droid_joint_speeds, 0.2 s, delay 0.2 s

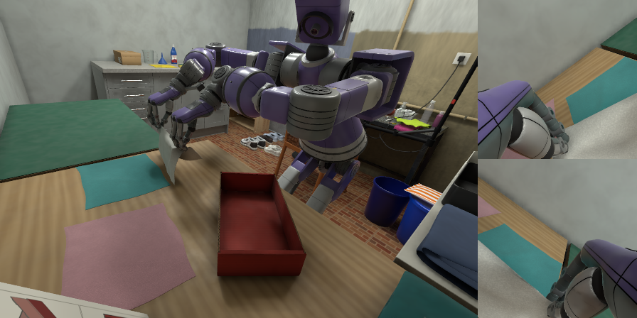R joints 134 72 -112 121 46 -52 65, 543 -271 128, 18 0 -98, 98 4 18, 0, tips 13 38 124, 20 49 125, 4 51 126, -12 47 122. L joints 113 12 -88 104 36 -94 90, 541 -72 132, 18 1 -98, -98 -2 -18, 0, tips 16 -42 124, 22 -51 125, 4 -52 126, -13 -47 122. Torso joints 373. Base. Camera 766 493 406, -55 -70 -46, -81 58 8

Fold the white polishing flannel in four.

[-0.47, 0.21, 0.01, 0.27, -1.49, 0.08, 0.90, 1.00, 0.000, 0.000, 0.000, 0.000, 0.000, 0.000, 0.000, 0.000, 0.000, 0.000, 0.000, 0.000, -0.01, -0.03, -0.40, 0.24, -0.69, -0.19, 0.37, 1.00, 0.000, 0.000, 0.000, 0.000, 0.000, 0.000, 0.000, 0.000, 0.000, 0.000, 0.000, 0.000, 0.005, 0.000, 0.000, 0.00]
